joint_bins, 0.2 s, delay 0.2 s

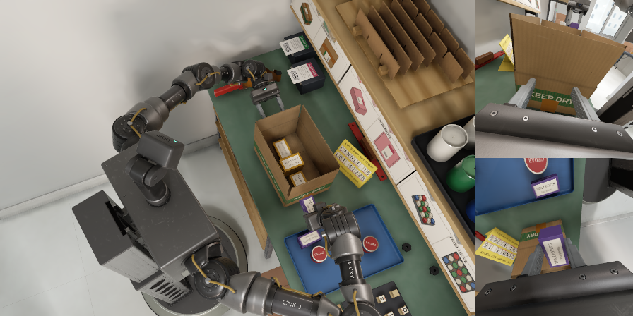R joints 113 55 -105 127 -60 16 -91, 447 -234 234, 8 41 -91, -98 20 0, 41. L joints 72 27 -133 36 84 70 -48, 592 184 138, -18 -95 -24, -98 18 0, 70. Torso joints 686. Base. Camera 60 -424 1535, 20 35 -91, 84 -55 -3

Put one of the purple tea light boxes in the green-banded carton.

130 96 128 108 130 129 141 72 128 128 127 128 129 127 129 162 128 128 128 128
